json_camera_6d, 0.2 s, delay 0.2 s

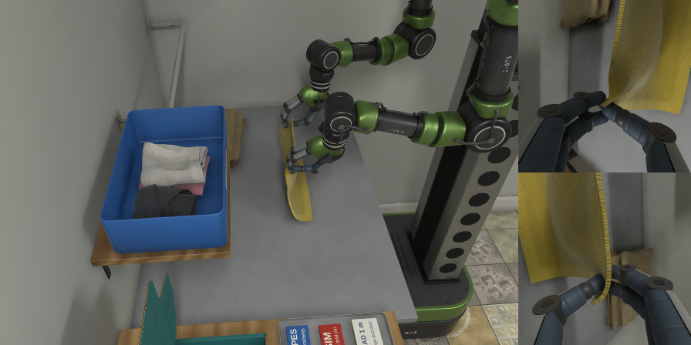R 90 -151 1361, -64 66 38, -75 -46 -48, 0, tips 0 -6 141, 12 7 144, -12 8 144. L 95 -13 1197, -65 41 63, 75 46 47, 0, tips 0 5 141, 12 -7 145, -12 -1 143. Base. Camera 1001, -3 -73 -68
{"right": {"position": [0.090, -0.151, 1.361], "rotation": [0.140, 0.596, -0.791, -0.752, -0.456, -0.476], "gripper": 0.000, "thumb": [0.000, -0.006, 0.141], "index": [0.012, 0.007, 0.144], "middle": [-0.012, 0.008, 0.144]}, "left": {"position": [0.095, -0.013, 1.197], "rotation": [0.100, -0.783, 0.613, 0.750, 0.464, 0.470], "gripper": 0.000, "thumb": [0.000, 0.005, 0.141], "index": [0.012, -0.007, 0.145], "middle": [-0.012, -0.001, 0.143]}, "base": [0.000, 0.000, 0.000]}

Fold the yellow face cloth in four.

{"right": {"position": [0.090, -0.151, 1.361], "rotation": [0.140, 0.596, -0.791, -0.752, -0.456, -0.477], "gripper": 0.000, "thumb": [0.000, 0.008, 0.134], "index": [0.012, -0.006, 0.138], "middle": [-0.012, -0.004, 0.138]}, "left": {"position": [0.095, -0.014, 1.197], "rotation": [0.100, -0.783, 0.613, 0.750, 0.464, 0.471], "gripper": 0.000, "thumb": [0.000, -0.008, 0.134], "index": [0.012, 0.008, 0.138], "middle": [-0.012, 0.007, 0.138]}, "base": [0.000, 0.000, 0.000]}
